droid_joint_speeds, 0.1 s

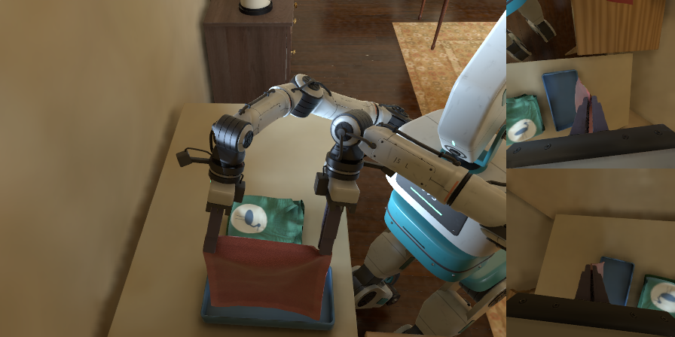R joints 123 17 -104 50 114 -81 -117, 656 -121 1053, 39 19 -90, -43 -83 -36, 3. L joints 138 0 -101 73 116 -103 36, 452 10 1066, 31 25 -92, 45 81 37, 8. Torso joints 207. Base. Camera 778 371 1790, -30 -63 -72, -88 48 -5

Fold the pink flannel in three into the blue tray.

[0.00, 0.00, 0.00, 0.00, 0.00, 0.00, 0.00, 0.99, 0.00, 0.00, 0.00, 0.00, 0.00, 0.00, 0.00, 0.95, 0.000, 0.000, 0.000, 0.00]
